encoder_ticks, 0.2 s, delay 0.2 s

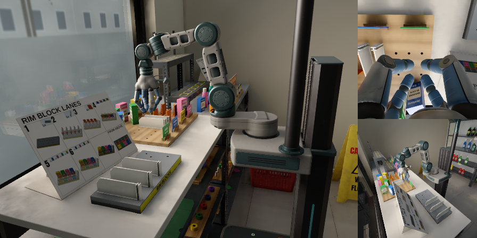R joints -9 6 6 104 -2 69 -39, 570 51 1036, 0 1 -100, 72 70 1, 26, tips 0 -22 158, 23 0 157, 0 23 158, -23 0 158. Torso joints 595. Base. Camera 5 1202 1395, 32 -89 -31, -94 -33 -4
1946,2113,2120,3231,2027,2838,1601,26,0,-22,158,23,0,157,0,23,158,-23,0,158,595,0,0,2048

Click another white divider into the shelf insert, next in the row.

2046,2128,2215,3163,2042,2811,1478,26,0,-22,158,22,0,157,0,23,158,-23,0,158,595,0,0,2048
